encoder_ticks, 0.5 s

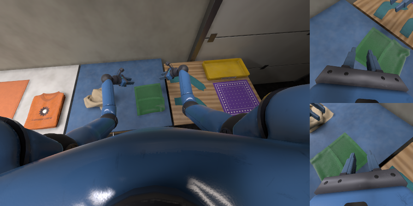R joints 5 23 66 42 -72 107, 653 -127 979, 36 61 -71, 87 -50 0, 34. L joints 8 20 71 43 -75 107, 631 143 977, 36 -61 -70, -86 -51 1, 35. Torso joints 834. Base. Head -6 67. Camera 88 -6 1735, 38 -4 -92, -11 -99 0
2110,2315,2795,2530,1228,3267,34,2136,2273,2854,2536,1198,3266,35,834,0,0,2048,1979,2813

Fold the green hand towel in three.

2110,2315,2805,2528,1220,3272,34,2136,2272,2863,2534,1192,3270,35,818,0,0,2048,1979,2813
